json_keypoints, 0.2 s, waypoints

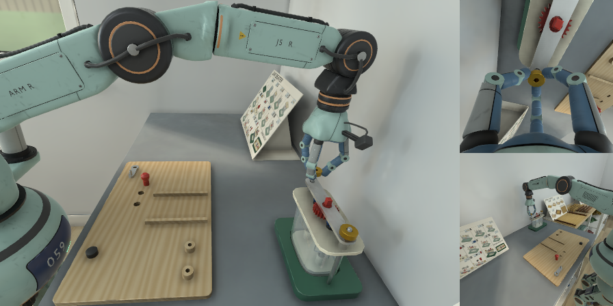R 686 36 190, 1 1 -100, -98 19 0, 23, tips 0 -19 145, 17 9 145, -17 10 145. Base. Camera 439 -411 492, 9 86 -49, 100 -8 4
{"arm": {"points": [685.2, 34.8, 310.1, 707.2, 31.5, 190.2, 664.7, 39.7, 190.0], "thumb": [0.0, -19.4, 145.4], "index": [17.2, 9.3, 145.4], "middle": [-17.2, 10.1, 145.3]}, "base": [0.0, 0.0, 0.000]}

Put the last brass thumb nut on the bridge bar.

{"arm": {"points": [686.2, 34.9, 305.1, 700.9, 33.0, 185.1, 673.1, 38.4, 185.0], "thumb": [0.0, -6.2, 139.1], "index": [-0.4, -1.2, 134.8], "middle": [-1.2, -0.9, 136.3]}, "base": [0.1, 0.0, 0.000]}
